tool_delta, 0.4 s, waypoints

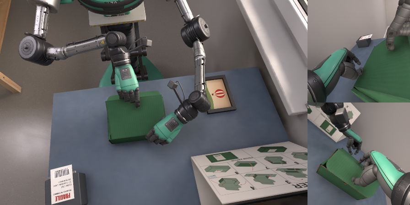R -72 661 304, 6 96 -27, 26 -27 -93, 34, tips 15 13 124, 15 80 125, 6 44 74, -10 40 66, -21 39 59. L -12 711 181, -46 89 -5, 61 35 71, 1, tips 16 -38 122, 15 -64 125, 7 -43 74, -10 -40 66, -21 -39 60. Base. Camera 1626, 0 92 40, 100 0 0

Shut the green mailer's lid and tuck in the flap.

R497516522508500500488t499501500i500500500m499500501r500500500l500500500 L499501506499500500516t499516504i500500500m500500500r500500499l500500500 B500500500
